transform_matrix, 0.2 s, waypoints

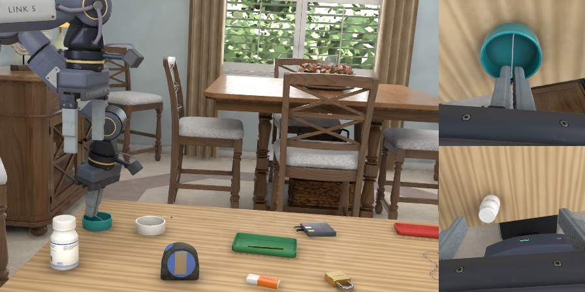R 437 89 273, 0 0 -100, 0 -100 0, 110. L 332 387 38, -22 6 -97, -28 -96 0, 3. Camera 789 -786 460, -13 97 -20, 99 14 5
right matrix: 1.000 -0.001 -0.002 0.437 -0.001 -1.000 -0.002 0.089 -0.002 0.002 -1.000 0.273; gripper: 0.110
left matrix: 0.934 -0.285 -0.215 0.332 -0.279 -0.959 0.059 0.387 -0.223 0.004 -0.975 0.038; gripper: 0.003

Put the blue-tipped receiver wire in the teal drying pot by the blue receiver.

right matrix: 1.000 -0.001 -0.001 0.437 -0.001 -1.000 -0.001 0.089 -0.001 0.001 -1.000 0.273
left matrix: 0.957 -0.285 -0.053 0.333 -0.285 -0.958 0.011 0.387 -0.054 0.004 -0.999 0.040; gripper: 0.006
